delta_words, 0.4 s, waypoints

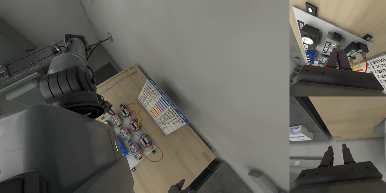R 232 749 -259, 63 73 26, -53 16 83, 31. L -273 880 188, 38 88 -30, 62 0 78, 13. Base. Head 68 69. Camera 965, 0 93 36, 100 0 0

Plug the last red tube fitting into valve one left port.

R near 1 tipaway 0 L down 28 tipaway 1 tipleft 1 close 12 B500500500 E495500
